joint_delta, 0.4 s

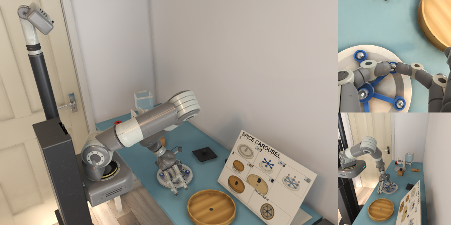R joints 31 62 52 142 92 -96 90, 455 -1 39, 41 -45 -80, -64 -77 10, 8, tips 0 -20 158, 30 101 173, 0 12 161, -30 101 173. Torso joints 845. Camera -187 -1024 1073, 44 76 -47, 85 -52 -5

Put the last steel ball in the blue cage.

R499502497499500500500492t500503499i500508496m500496498r500508496
